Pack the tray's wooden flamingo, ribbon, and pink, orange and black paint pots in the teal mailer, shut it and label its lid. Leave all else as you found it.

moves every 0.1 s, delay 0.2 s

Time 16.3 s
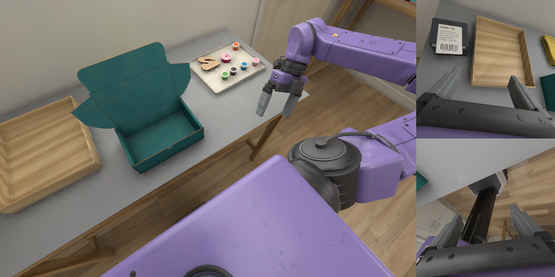C561 R548611340476588458592534519094e615553299 L359594261478568570589484543094e407546148

R460501563519505508500e486529534
R461500564520505507500
R461500564521504505500
R461500564522504503500
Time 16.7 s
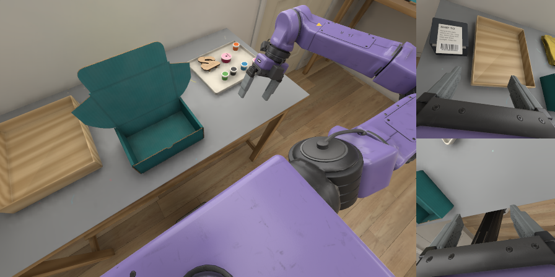C561 R537611357468591475590538521094e611563311 L359594261478568570589484543094e407546148

R462501564523505501500
R462501564523505500500
R463501564524505498500
R464500564523505496500
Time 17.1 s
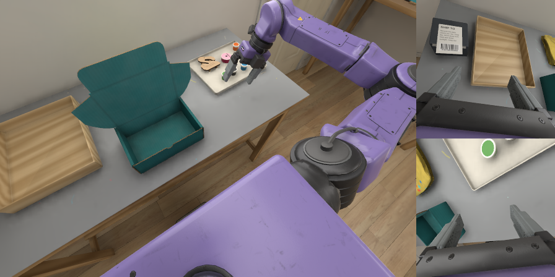C561 R523612381464593501590534526094e603570322 L359594261478568570589484543094e407546148

R465500562523505495500
R466500561523505493500
R468501559523505492500
R470502557522505491500
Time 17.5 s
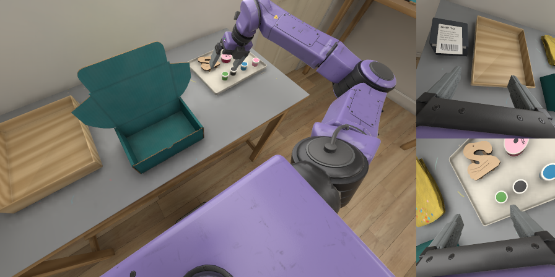C561 R512612401470592526593523529094e590576332 L359594261478568570589484543094e407546148

R474507553521506490500
R479511546519506489500
R486510531515504492500
hold
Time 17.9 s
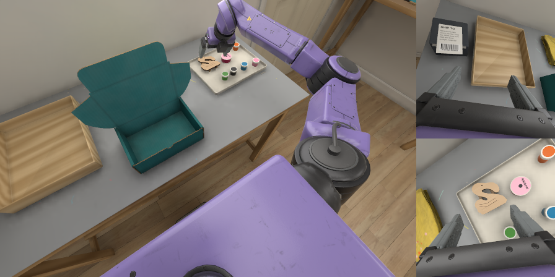C561 R504613417480587545596508527094e577578339 L359594261478568570589484543094e407546148

R498501506
hold
hold
hold
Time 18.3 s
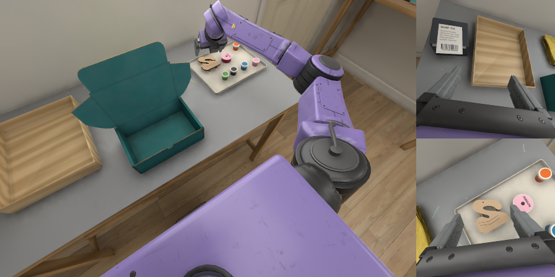C561 R501615422486583554597500525094e573579340 L359594261478568570589484543094e407546148

hold
R497514509
R494527518
R492538523
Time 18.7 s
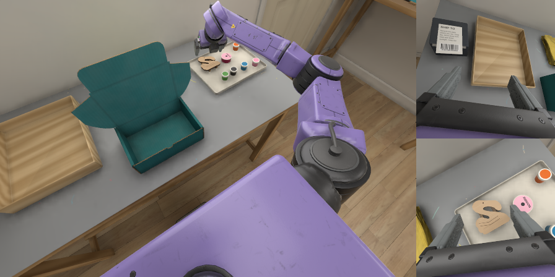C561 R501616423486583554597500525094e573579340 L359594261478568570589484543094e407546148

R493538523
R495532518500501500500
R497523513
R499514508
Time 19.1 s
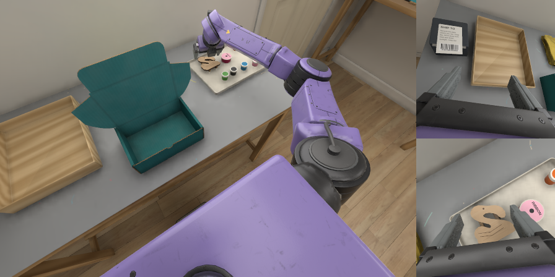C561 R499628430486583554597500525094e566583341 L359594261478568570589484543094e407546148

hold
hold
hold
R500499499500500500496
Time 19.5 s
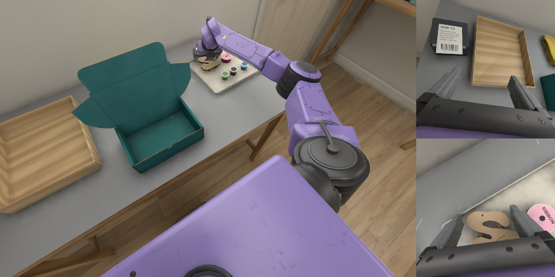C561 R498631432486583554597500524094e564584342 L359594261478568570589484543094e407546148

hold
R500500500500500500496
hold
R500500500500500500496
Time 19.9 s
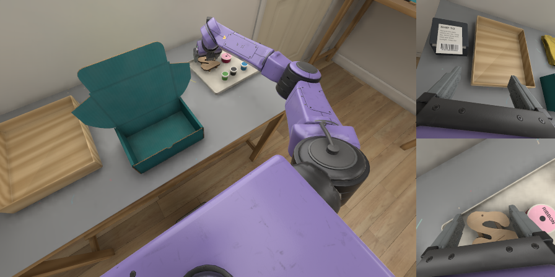C561 R498631432486583554597500524086e564584342 L359594261478568570589484543094e407546148

hold
R499500500500500500496
R500500500e499504499
R500498500
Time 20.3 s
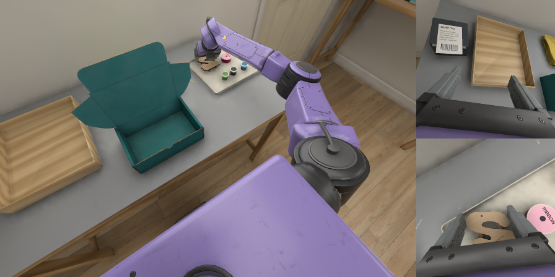C561 R498631432486583554597500524081e564584342 L359594261478568570589484543094e407546148

R500489499
R500479498500500500496
R501469497
R501468496
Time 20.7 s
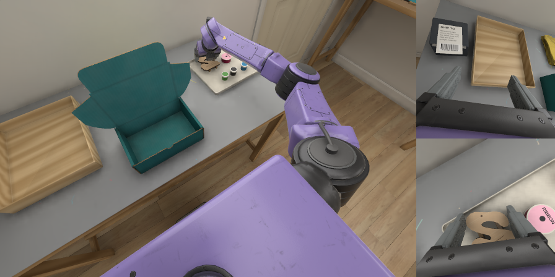C561 R498630432486583554597500524081e564584341 L359594261478568570589484543094e407546148

R501476497
hold
R500496500
hold
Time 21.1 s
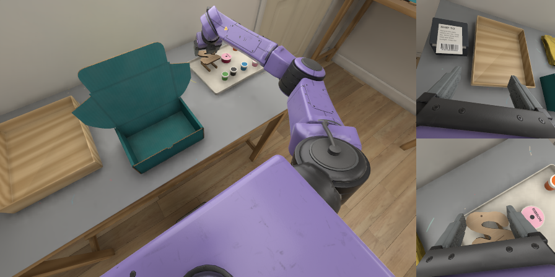C561 R498620431486583554597500524081e565581342 L359594261478568570589484543094e407546148

hold
hold
R504495480500498500500
R507491461500496500500
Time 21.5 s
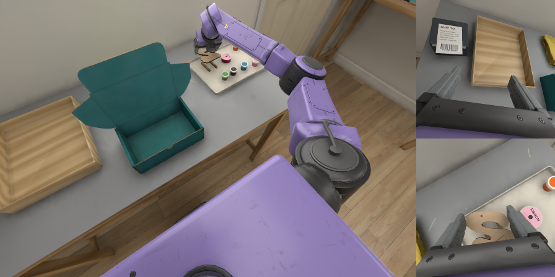C561 R498620431486583554597500524081e565581342 L359594261478568570589484543094e407546148

R511487441500495499500
R513485433500494500500
R513485430499494500500e549490479
R513485430499494500500e546490477
